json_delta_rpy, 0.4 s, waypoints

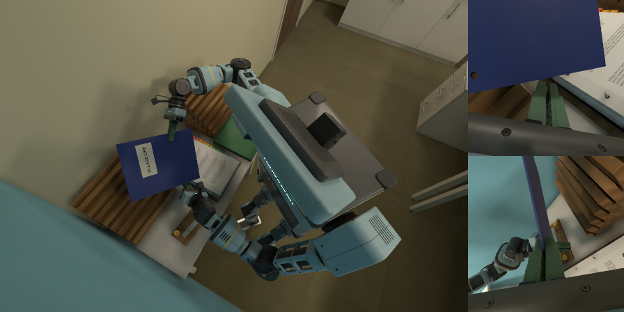R 362 -388 323, 51 68 -53, 28 -71 -64, 3. L 370 -259 119, 10 -89 -44, -80 19 -57, 4. Base. Camera 400 170 1126, -26 -41 -87, -90 44 6

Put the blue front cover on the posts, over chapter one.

{"right": {"position": {"x": -97.8, "y": -17.0, "z": -69.7}, "rotation": {"roll": 22.2, "pitch": 1.9, "yaw": -17.6}, "grip": 0.00}, "left": {"position": {"x": -0.1, "y": 0.2, "z": 0.1}, "grip": 0.06}, "base": {"forward": 0.0, "left": -0.2, "turn_left": 0.0}}
